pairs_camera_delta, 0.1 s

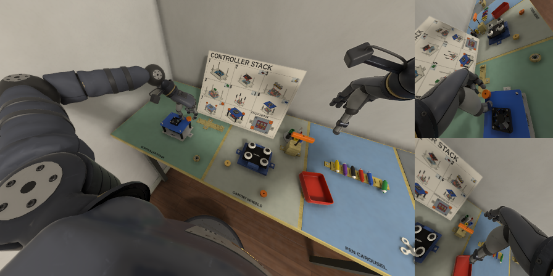R 356 -62 380, 0 60 80, 45 -71 53, 96, tips 15 -12 123, 21 106 124, 4 106 125, -13 107 122, -28 104 102. L -88 -95 645, -1 60 80, -100 -3 1, 20, tips 15 -22 124, 15 -71 125, 6 -43 74, -10 -41 65, -21 -39 59. Head 27 53. Camera 1360, 0 -60 -80

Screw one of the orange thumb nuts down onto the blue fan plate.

R: position x=+0 y=+0 z=+0 | L: position x=+1 y=+1 z=-1 rotation rx=-0.1 ry=-11.8 rz=-16.7 grip=-1 thumb thumb_x=+0 thumb_y=+0 thumb_z=+0 index index_x=+0 index_y=+0 index_z=+0 middle middle_x=+0 middle_y=+0 middle_z=+0 ring ring_x=+0 ring_y=+1 ring_z=+1 little little_x=+0 little_y=-1 little_z=-1
